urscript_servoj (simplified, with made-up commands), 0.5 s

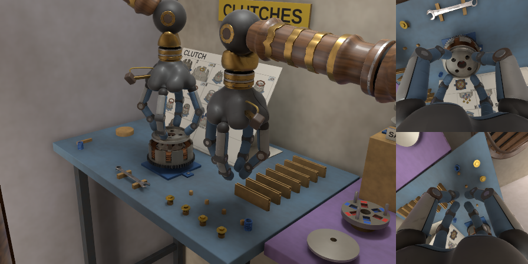R joints 38 51 -99 109 51 -95 -17, 532 -38 934, 0 0 -100, 2 100 0, 24, tips 0 -22 179, 22 0 179, 0 22 178, -22 0 179. L joints 38 88 -124 97 83 -57 -12, 656 211 939, 0 0 -100, -29 96 0, 73, tips 0 44 178, 48 3 179, 3 -48 179, -47 -1 179. Torso joints 516. Base. Camera -146 -354 1307, 80 48 -36, 52 -86 1
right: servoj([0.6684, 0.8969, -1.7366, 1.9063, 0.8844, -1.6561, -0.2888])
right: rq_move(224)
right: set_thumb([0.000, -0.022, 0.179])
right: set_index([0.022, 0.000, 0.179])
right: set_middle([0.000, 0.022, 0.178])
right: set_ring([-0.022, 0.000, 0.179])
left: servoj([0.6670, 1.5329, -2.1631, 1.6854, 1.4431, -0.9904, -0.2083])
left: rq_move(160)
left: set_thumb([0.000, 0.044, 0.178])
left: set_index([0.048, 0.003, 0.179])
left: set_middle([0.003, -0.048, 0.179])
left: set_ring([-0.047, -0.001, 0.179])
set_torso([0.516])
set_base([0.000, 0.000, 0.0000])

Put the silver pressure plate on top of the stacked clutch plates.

right: servoj([0.6616, 0.8998, -1.7282, 1.8966, 0.8918, -1.6571, -0.2938])
right: set_middle([0.000, 0.021, 0.178])
right: set_ring([-0.021, 0.001, 0.178])
left: servoj([0.6517, 1.5055, -2.1872, 1.6516, 1.4291, -0.9688, -0.2124])
left: rq_move(180)
left: set_thumb([0.000, 0.019, 0.167])
left: set_index([0.010, 0.000, 0.162])
left: set_middle([0.000, -0.011, 0.162])
left: set_ring([-0.010, 0.000, 0.161])
set_torso([0.513])
set_base([0.000, 0.000, -0.0003])
